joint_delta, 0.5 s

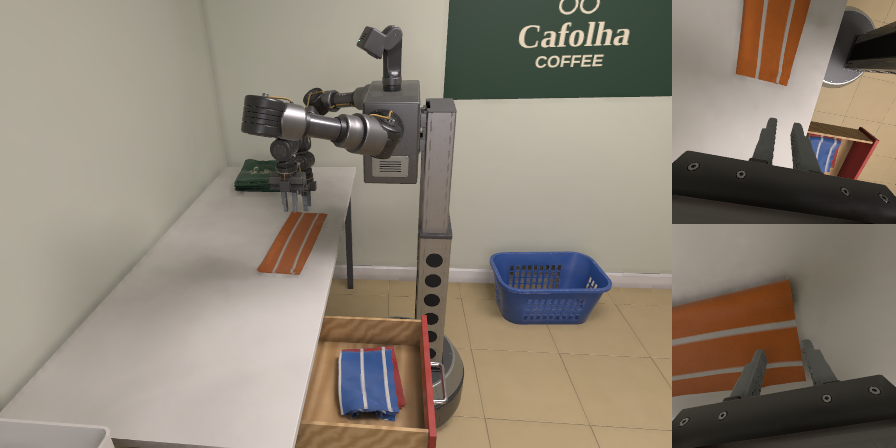R joints 83 33 -121 109 -55 -15 -17, 429 -229 847, 0 6 -100, 0 -100 -6, 48. L joints 116 40 -115 142 -69 6 -82, 367 259 1072, 0 -1 -100, -100 1 0, 20. Torso joints 826. Base. Camera -17 1600 1723, 15 -87 -46, -99 -15 -4

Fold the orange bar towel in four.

R462497493465526478467500 B500500500
